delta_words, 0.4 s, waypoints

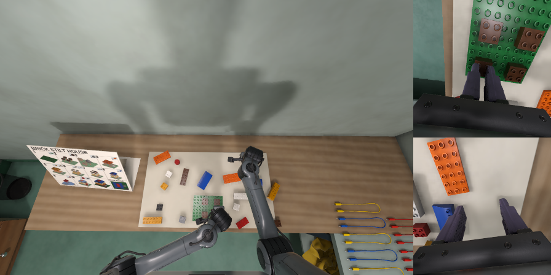R 203 894 191, 0 100 0, -17 0 99, 61. L 54 912 -59, 0 100 0, 3 0 100, 14. Base. Head 0 68. Camera 1766, 0 93 37, 100 0 0

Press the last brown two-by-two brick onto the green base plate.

R right 0 L right 2 down 12 B500500500 E500500
